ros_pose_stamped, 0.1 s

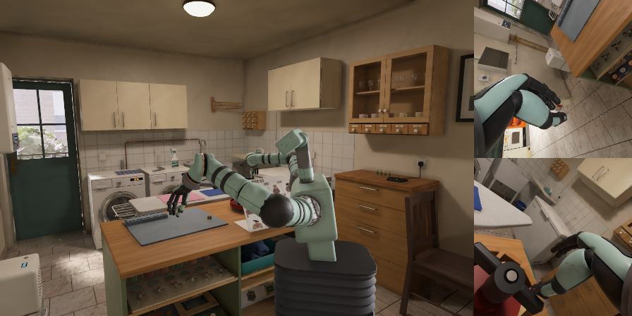R 392 -747 1089, 1 -30 -96, -12 -95 29, 63, tips 13 3 105, 17 79 106, 3 79 105. L 494 386 1170, 20 30 -93, -85 53 -1, 15, tips 13 -26 105, 17 -54 105, 4 -53 105. Base. Camera 87 1262 1474, 21 -97 -12, -98 -21 -1
right_pose: {position: {x: 0.3923, y: -0.7470, z: 1.0890}, orientation: {x: 0.987, y: -0.059, z: 0.016, w: 0.149}}
right_gripper: {position: 0.0631}
right_thumb: {thumb_x: 0.0135, thumb_y: 0.0032, thumb_z: 0.1047}
right_index: {index_x: 0.0174, index_y: 0.0791, index_z: 0.1058}
right_middle: {middle_x: 0.0034, middle_y: 0.0787, middle_z: 0.1052}
left_pose: {position: {x: 0.4942, y: 0.3861, z: 1.1702}, orientation: {x: -0.479, y: 0.859, z: 0.084, w: 0.160}}
left_gripper: {position: 0.0150}
left_thumb: {thumb_x: 0.0130, thumb_y: -0.0257, thumb_z: 0.1046}
left_index: {index_x: 0.0174, index_y: -0.0536, index_z: 0.1053}
left_middle: {middle_x: 0.0036, middle_y: -0.0530, middle_z: 0.1048}
base: {forward: 0.0000, left: 0.0000, turn_left: 0.000}

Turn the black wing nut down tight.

right_pose: {position: {x: 0.4026, y: -0.7146, z: 1.0882}, orientation: {x: 0.987, y: -0.059, z: 0.013, w: 0.146}}
right_gripper: {position: 0.0659}
right_thumb: {thumb_x: 0.0110, thumb_y: 0.0009, thumb_z: 0.1046}
right_index: {index_x: 0.0171, index_y: 0.0793, index_z: 0.1057}
right_middle: {middle_x: 0.0034, middle_y: 0.0791, middle_z: 0.1052}
left_pose: {position: {x: 0.4947, y: 0.3863, z: 1.1700}, orientation: {x: -0.479, y: 0.859, z: 0.083, w: 0.160}}
left_gripper: {position: 0.0149}
left_thumb: {thumb_x: 0.0131, thumb_y: -0.0250, thumb_z: 0.1038}
left_middle: {middle_x: 0.0036, middle_y: -0.0528, middle_z: 0.1048}
